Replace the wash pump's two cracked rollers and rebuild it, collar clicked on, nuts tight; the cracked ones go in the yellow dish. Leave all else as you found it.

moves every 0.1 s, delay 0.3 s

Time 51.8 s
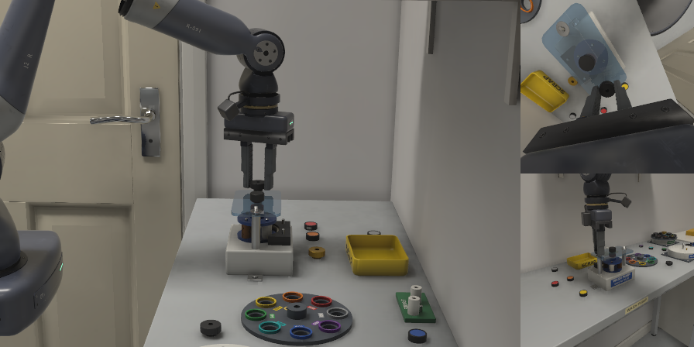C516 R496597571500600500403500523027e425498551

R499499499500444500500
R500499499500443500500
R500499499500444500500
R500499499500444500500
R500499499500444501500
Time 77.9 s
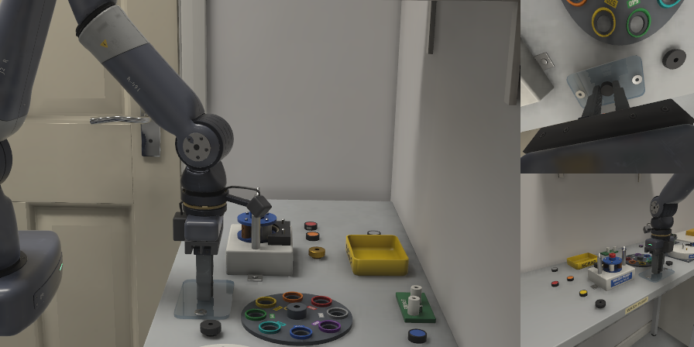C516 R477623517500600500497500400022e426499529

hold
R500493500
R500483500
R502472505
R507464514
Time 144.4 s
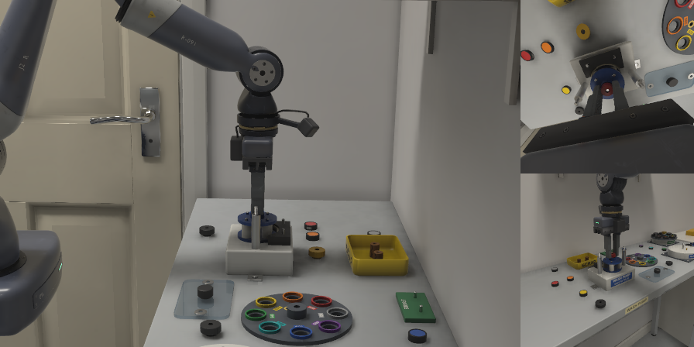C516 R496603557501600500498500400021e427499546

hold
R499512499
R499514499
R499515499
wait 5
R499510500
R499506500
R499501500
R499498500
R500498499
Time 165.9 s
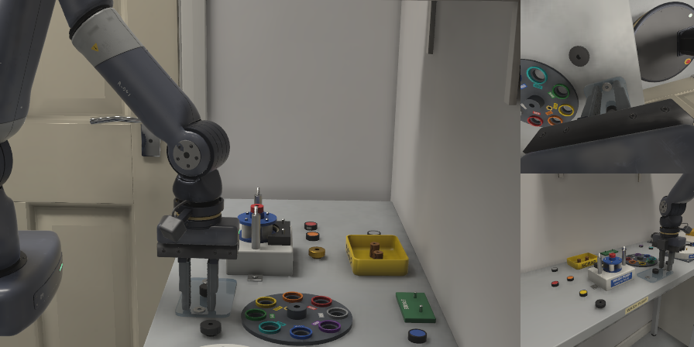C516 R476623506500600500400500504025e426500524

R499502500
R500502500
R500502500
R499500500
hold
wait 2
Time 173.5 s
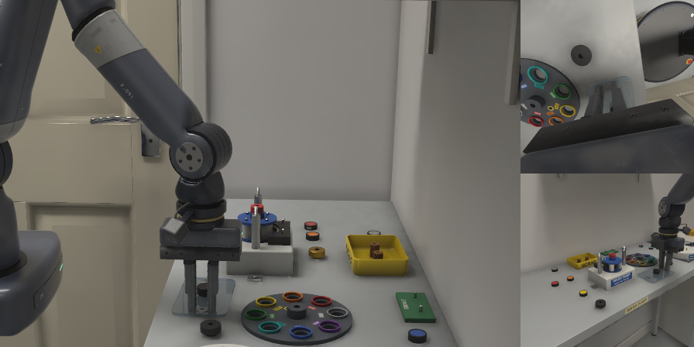C516 R477624506500600500400500504017e427500523

R498500500
R498499500
hold
hold
R499500500
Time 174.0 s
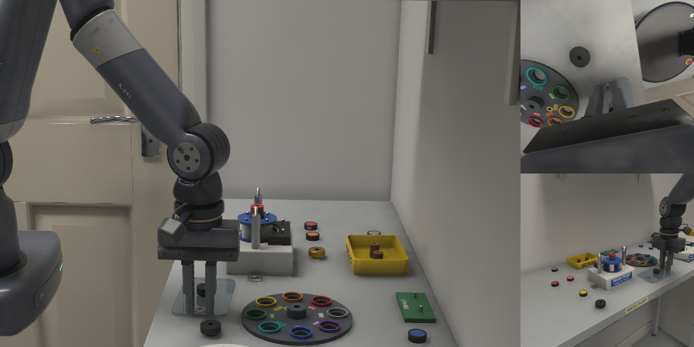C516 R476624505500600500400500504017e426500523

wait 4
R499500500500500500508
hold
hold
hold
R500494500500499500500
R500485501500497500500
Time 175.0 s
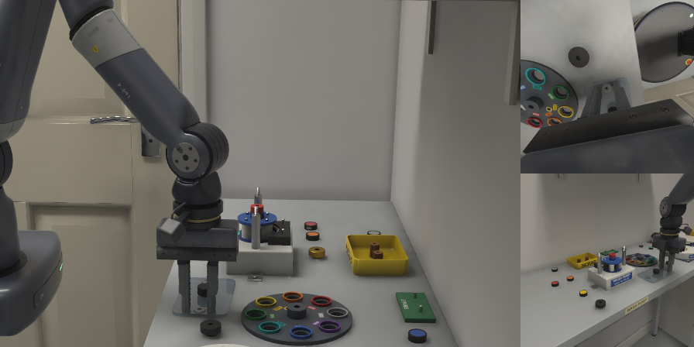C516 R476624505500600500400500504025e426500523

R500477507500494500500
R501472515500490500500
R502473526500487500510
R503478538500485500500
R503487542500484500500
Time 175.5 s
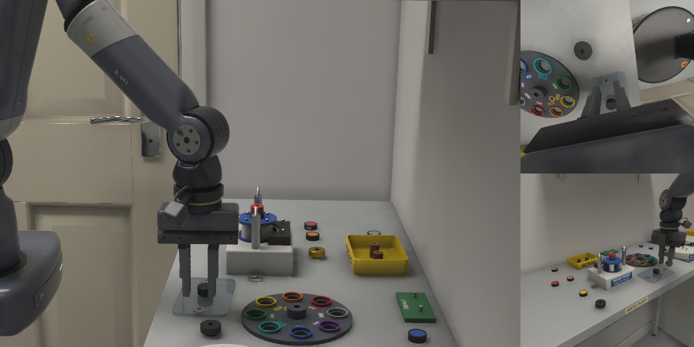C516 R476617508500600500400500498025e422498525

R503497540501483500500
R503509532501483500500
R502521524501484500500
R500525514500486500500
R499522506500488500500
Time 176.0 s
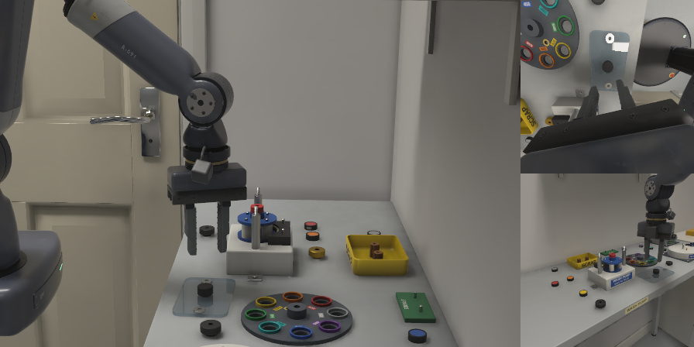C516 R478611529500600500406500466035e417494535

R499514501501492500500
R500506500
R500501500500499500500
hold
hold
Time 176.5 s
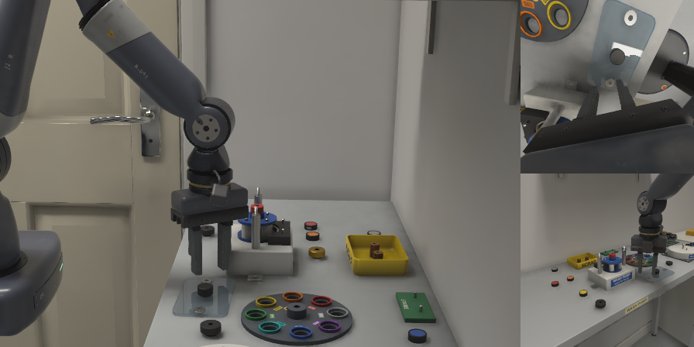C516 R478620533500600500414500449035e424497536

R499500499
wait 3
R499504500500504500500
R499508500500507500500
R499508500
R500505500
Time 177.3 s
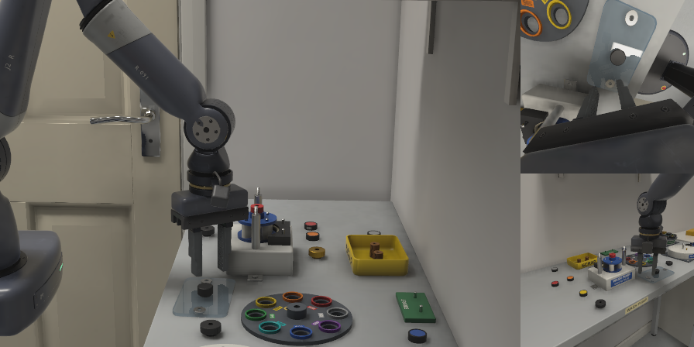C516 R478620533500600500414500449035e424497536

R500503500
R500502500
R499501500
hold
hold
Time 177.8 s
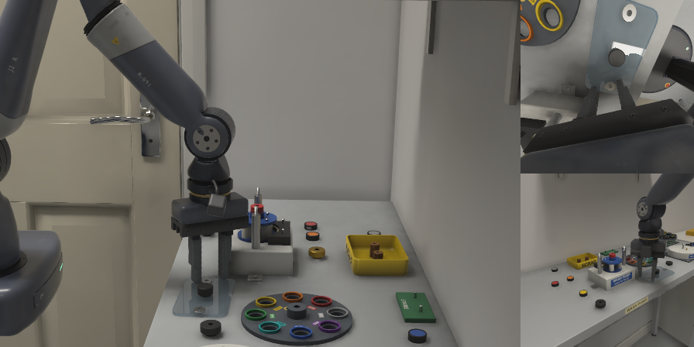C516 R478624533500600500411500454035e427499536

hold
hold
hold
R499499500
hold
hold
R500500499500500500482
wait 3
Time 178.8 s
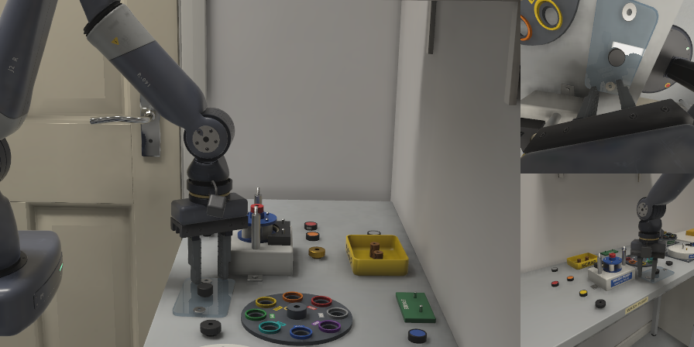C516 R478624533500600500411500454034e427499536

hold
hold
hold
hold
hold
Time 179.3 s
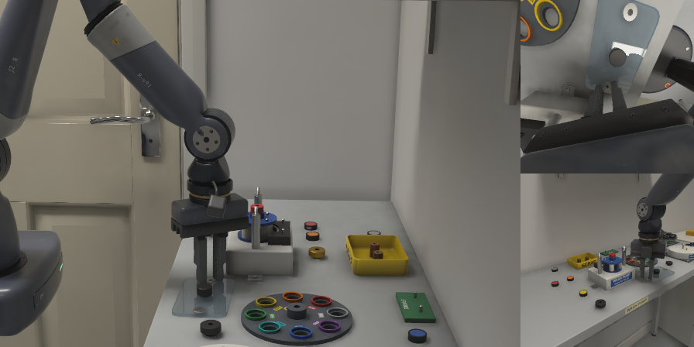C516 R478624533500600500411500454017e427499536

R499499500
R498499500
hold
hold
hold
R500500500500500500508
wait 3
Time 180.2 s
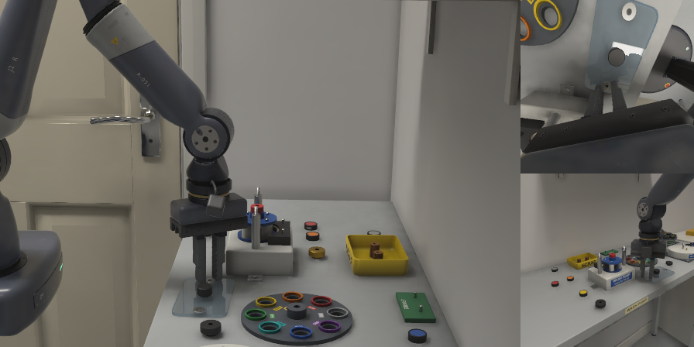C516 R478624533500600500411500454017e426499536

R499496499500498499500
R499490499500494499500
R499485498500490500500
R500484497500486500500
R499485495501483500509
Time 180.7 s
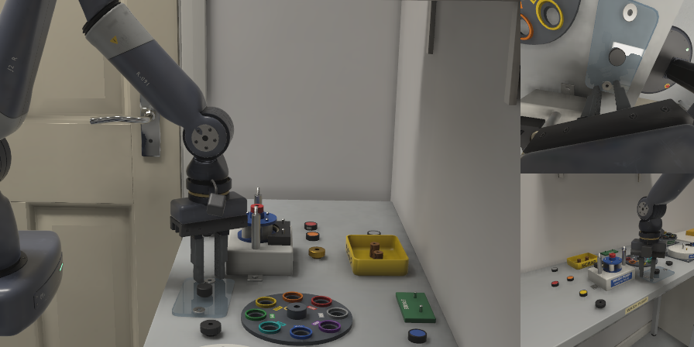C516 R478622533500600500413500451025e425498536

R499486493501482500500
R499487491500482500500
R499489489500482500500
R499491488500482500500
R498492487500482500500
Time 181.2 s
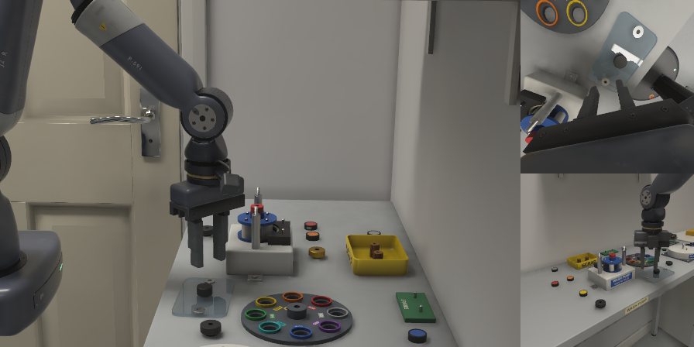C516 R478615530501600500429501429034e420495536

R498494486500481500500
R499497485500481500500
R499501486500482500500
R498507489500483500500
R498511492500482500500
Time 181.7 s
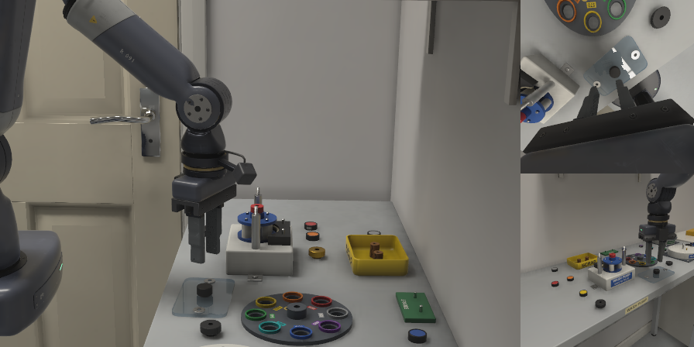C516 R477611523500600501461501408034e417494533

R499513496500482500500
R500510498499487500500
R500505499499494500500
hold
hold
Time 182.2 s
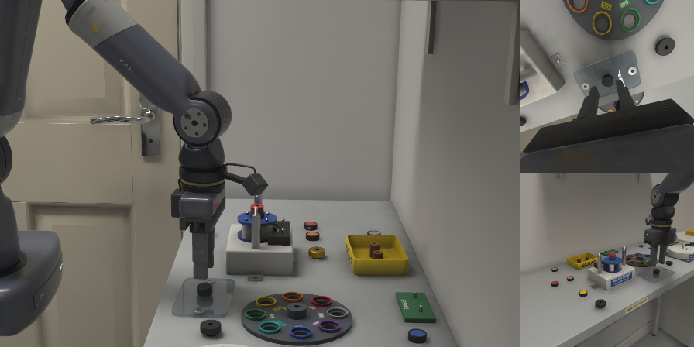C516 R477616519500600500491500400034e421496531

hold
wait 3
R500507500
R500515500
R499516499
R499512499
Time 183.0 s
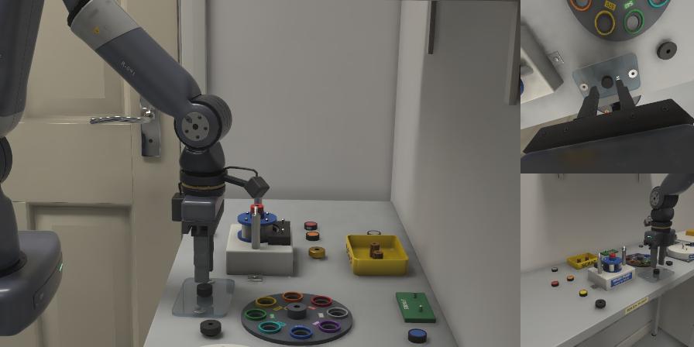C516 R477616519500600500492500400034e421496531

R499506500
hold
hold
R500500500501500500480
hold
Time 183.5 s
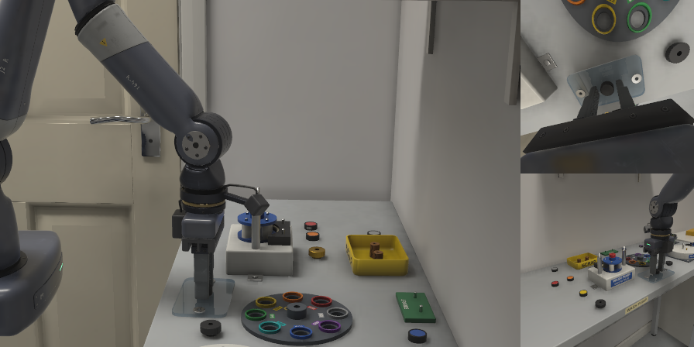C516 R477623519500600500492500400034e425499530

R500500499500500500500
hold
hold
hold
R499492500
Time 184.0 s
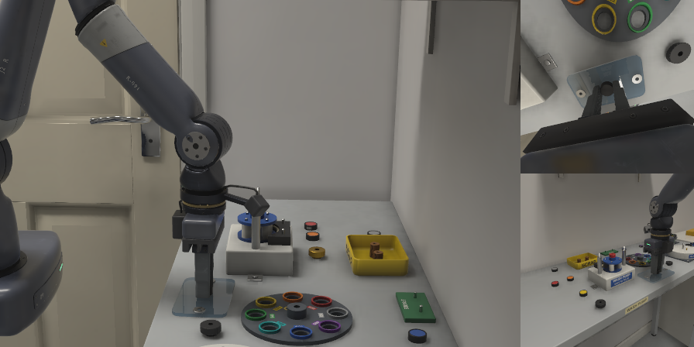C516 R477623519500600500492500400022e426499530

R499484500
R499476500
R500470500
R502463502500499500500
R503459505
R505457511
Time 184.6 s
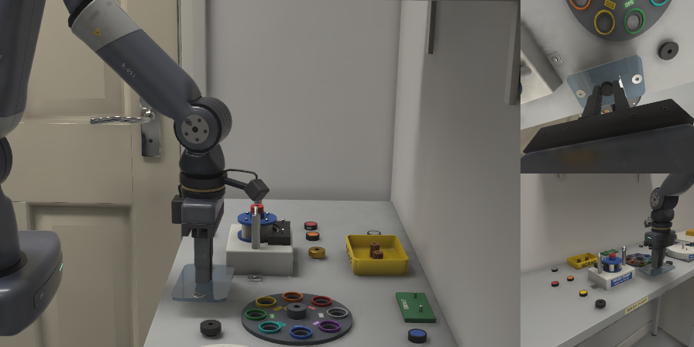C516 R477614519500600500492500400022e419495531

R507460516
R511464522500499500500
R514468526
R516473531500499500500
R517478534
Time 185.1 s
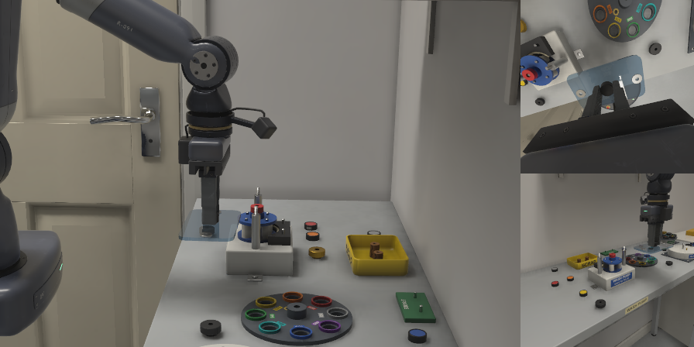C516 R480592526500600500494500400022e409491536

R518484536501499500500
R519488536501499500500
R517494534500499500500
R515501530500499500500
R512508523
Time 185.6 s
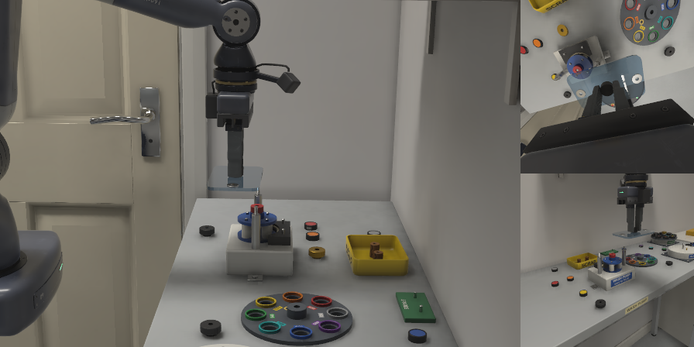C516 R490581544500600500495500400022e412492541

R509514517
R505520512
R503523507
R501519503
R499513501500499500500
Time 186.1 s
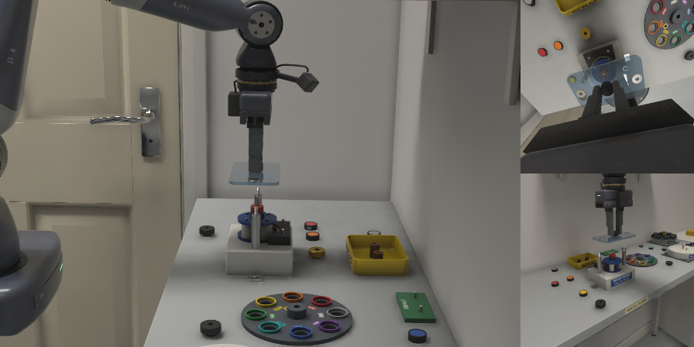C516 R496587556499600500496500400022e420495545

R499506500
hold
hold
hold
hold
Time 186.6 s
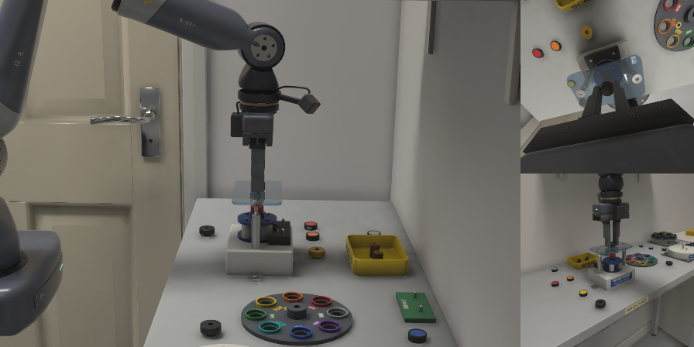C516 R496593558499600500497500400022e422497546

R499499499
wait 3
R500500499
R500502499
R499504499
R499504499
R499504499
R500505500
R500505500
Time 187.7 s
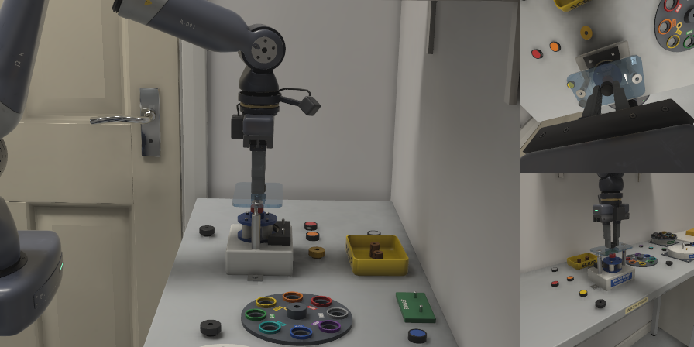C516 R496594557499600500497500400022e423497546

R500504499
R500504499
R500503499
hold
R500501500500500499500
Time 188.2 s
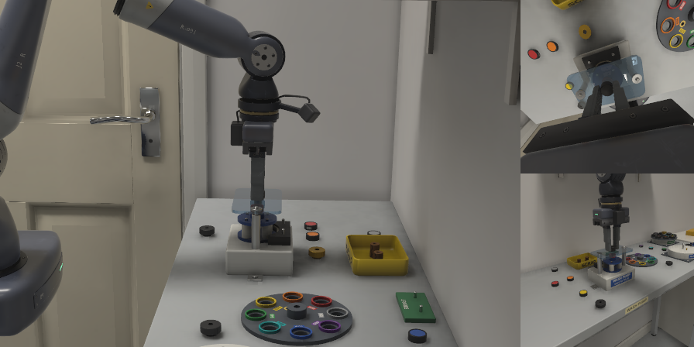C516 R496597557499600500497500400022e424498546

hold
hold
hold
R500499500
hold
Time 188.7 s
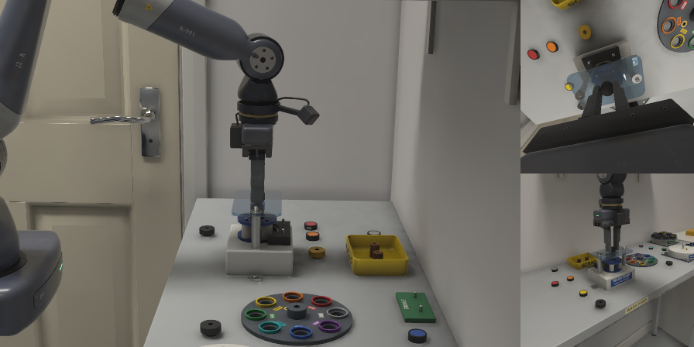C516 R496598557500600500497500400022e424497546

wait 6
R499500499500500500511
hold
hold
hold
R500497500
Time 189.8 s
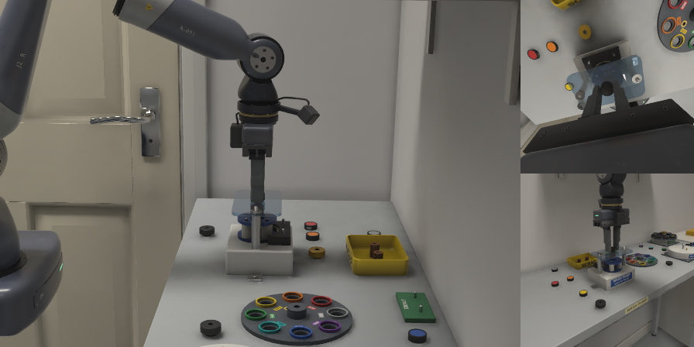C516 R496598557500600500497500400028e424497546

R500491500
R499484500500497500500
R500482501500491500500
R501484504500485500500
R502487509500483500500
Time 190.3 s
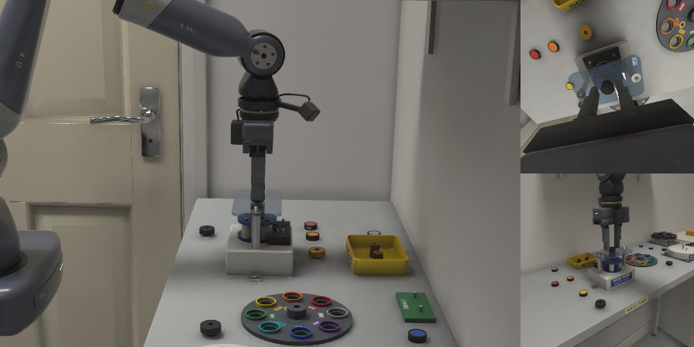C516 R496595557500600500497500400033e424497546

R502489512500482500466
R502493514501482500500
R503497515501482500500
R503503514500482500500
R502509511500482500500
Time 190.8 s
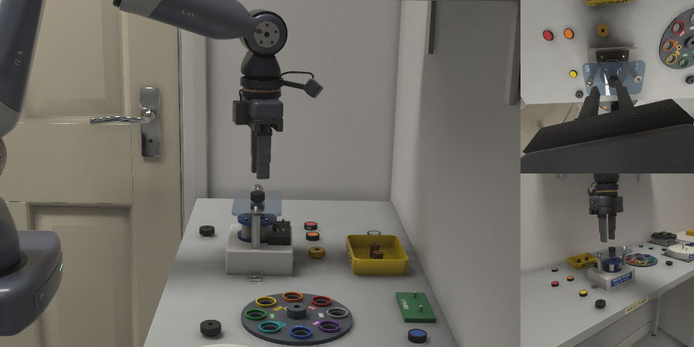C516 R497588563500600500529500404022e422496547

R501514506500483500500
R500515503500484500500
R499513501
R499509500501497500500
R498505500
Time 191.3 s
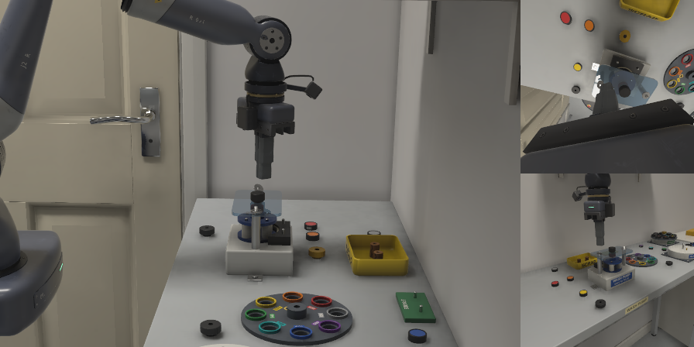C516 R499593568500600500558500419000e425498550

R497501501
R497499502
R497499502
R497499502
R497499502
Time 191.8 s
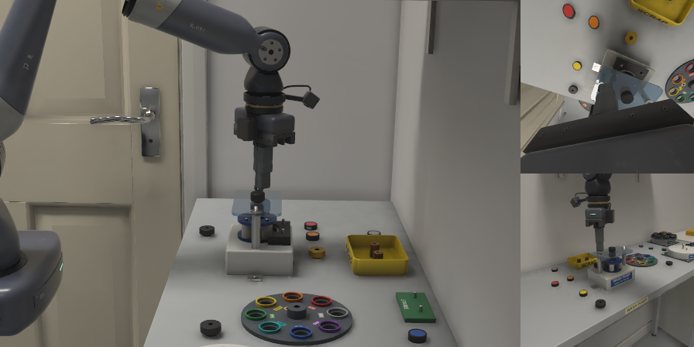C516 R498596568499600501560501420000e426499550

R498499502
R498499502
R497499502
R497499502
R498495501
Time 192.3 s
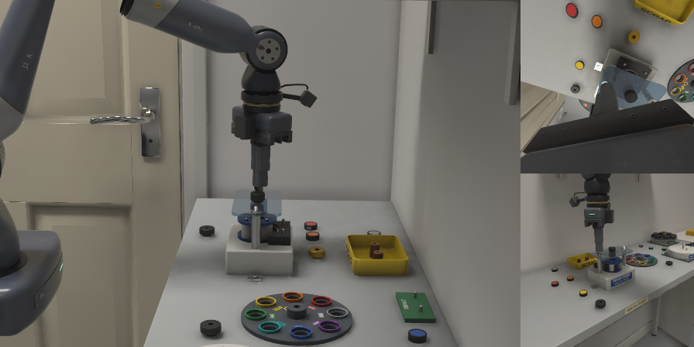C516 R497596570500600501560501420000e425498550

R499491500
R499490499
R500492499
R500495499
hold
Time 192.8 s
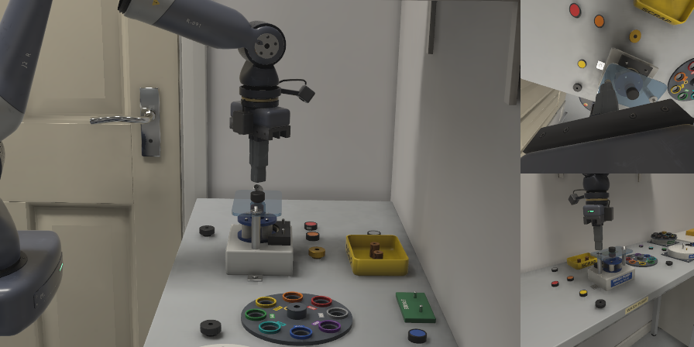C516 R496593571499600501560501420000e423498550

R499499500
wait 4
R499489499
R499480498499501500500
R500476497499503499500
R502481497500504500500
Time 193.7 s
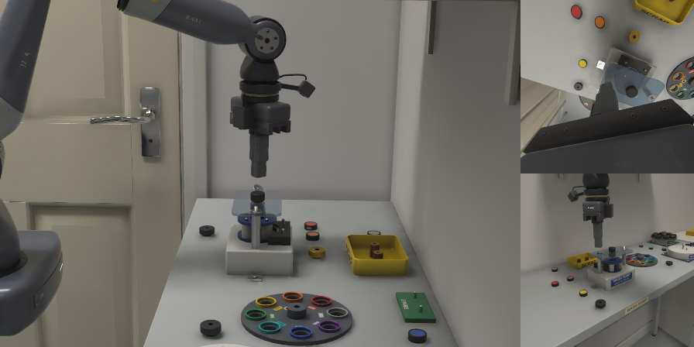C516 R496592571499600501560501420000e423497550

R503497495500504500500
R503516493500504500500
R502527493500503500500
R502527495
R501521497500501500500
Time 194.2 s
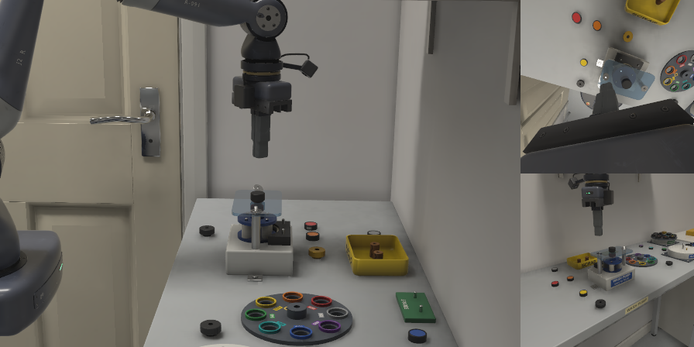C516 R497585569500600500555500417000e422497549

R500511499
R498505501
R497501502
R497499502
R498499502
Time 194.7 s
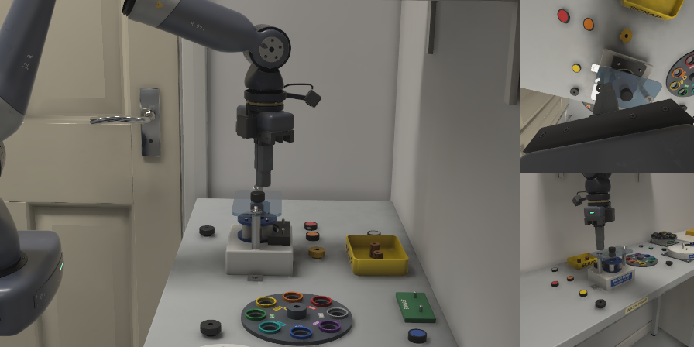C516 R498595568500600500553500415000e426499550

R498499502
R497499503
R497499503
R497500502
R498500502
